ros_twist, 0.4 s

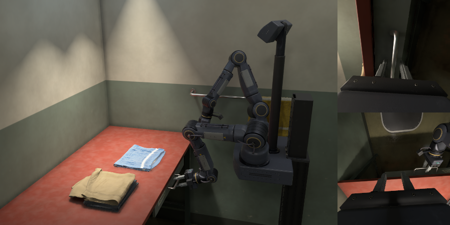R 382 -128 972, 14 0 -99, 0 100 0, 41. L 500 94 744, 94 -1 -34, -34 0 -94, 34. Base. Camera 49 1782 1768, 27 -91 -32, -96 -28 -2

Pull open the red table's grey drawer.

right_twist: {linear: {x: 0.000, y: 0.000, z: 0.000}, angular: {x: 0.00, y: 0.00, z: 0.00}}
right_gripper: {position: 0.041}
left_twist: {linear: {x: 0.007, y: -0.001, z: -0.002}, angular: {x: 0.00, y: 0.00, z: 0.00}}
left_gripper: {position: 0.022}
cmd_vel: {linear: {x: 0.000, y: 0.000}, angular: {z: 0.000}}
